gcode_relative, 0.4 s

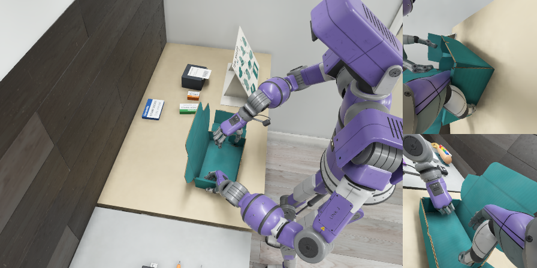R 399 -83 128, 8 -1 -100, 84 53 6, 62, tips 15 8 124, 21 85 125, 4 85 125, -12 86 122. L 453 77 20, 66 -3 -75, 8 100 3, 6, tips 15 -38 123, 20 -59 124, 4 -58 124, -12 -58 122. Base. Camera 389 756 1147, 9 -65 -76, -99 -16 1

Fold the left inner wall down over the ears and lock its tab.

T1 G91 G1 X11.1 Y28.1 Z-1.2 A-0.9 B-0.5 C15.6 S62.2
T2 G91 G1 X0.0 Y0.0 Z0.0 A0.0 B0.0 C0.0 S0.0
T2 M100 (thumb) -0.9 7.0 2.2
T2 M100 (index) 0.2 -4.8 1.2
T2 M100 (middle) -0.1 -2.3 0.7
